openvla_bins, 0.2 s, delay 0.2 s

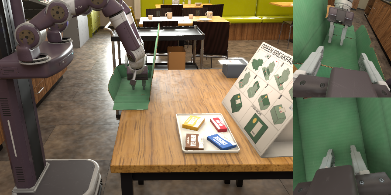R -38 -55 1453, 4 60 80, 100 -2 -3, 40. L -60 -173 1556, -1 63 -78, -100 -1 1, 85. Base. Camera 520, -2 -92 -38

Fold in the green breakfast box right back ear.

128 128 128 128 128 128 108 129 131 128 128 129 128 160 128 128 128
